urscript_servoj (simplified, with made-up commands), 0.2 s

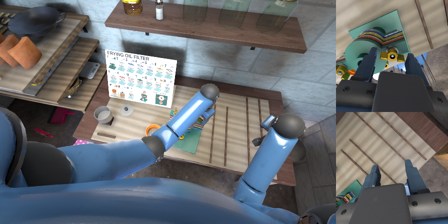R joints 16 -2 133 -10 -105 17, 439 -363 1110, 37 -29 -88, -62 -79 0, 50. L joints -35 27 76 0 -103 -6, 503 -77 994, 0 0 -100, -66 -75 -1, 58. Torso joints 825. Base. Camera 96 12 1734, 48 10 -87, 19 -98 0
right: servoj([0.2877, -0.0335, 2.3275, -0.1809, -1.8268, 0.2896])
right: rq_move(119)
left: servoj([-0.6077, 0.4654, 1.3346, -0.0053, -1.7997, -0.1087])
left: rq_move(98)
set_torso([0.825])
set_base([0.000, 0.000, 0.0000])

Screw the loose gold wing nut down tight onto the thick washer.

right: servoj([0.2874, -0.0332, 2.3261, -0.1811, -1.8260, 0.2899])
left: servoj([-0.6096, 0.4079, 1.4343, -0.0052, -1.8428, -0.1069])
